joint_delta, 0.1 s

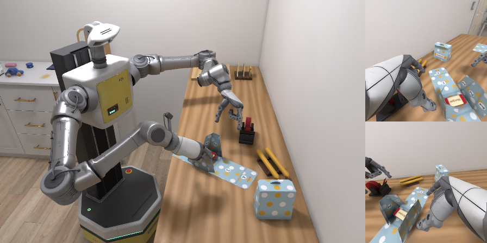R joints 51 58 -38 123 61 -62 80, 642 -121 963, -4 62 -79, 100 5 -1, 55, tips 11 3 134, 16 101 136, 6 47 81, -11 43 72. L joints 71 61 -59 118 63 -59 84, 672 98 984, -3 -48 -88, -100 6 0, 61, tips 10 2 133, 16 -105 135, 7 -47 80, -11 -43 71. Torso joints 592. Base. Camera 994 -846 1643, -42 72 -55, 87 50 -1

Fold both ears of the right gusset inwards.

R448524527501549570452496t501503500i500497500m500500500r500500499 L507499498499503491497499t500500500i500500500m500500500r500500500 B500500500
